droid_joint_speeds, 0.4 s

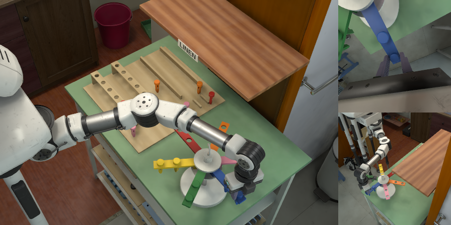R joints 20 103 93 56 78 96 28, 674 -493 189, 0 1 -100, 97 -26 0, 29. Torso joints 633. Camera 84 -879 1411, 39 50 -77, 80 -60 1

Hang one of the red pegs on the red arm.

[-0.07, 0.07, 0.03, 0.13, -0.05, -0.07, -0.05, 0.65, -0.003]
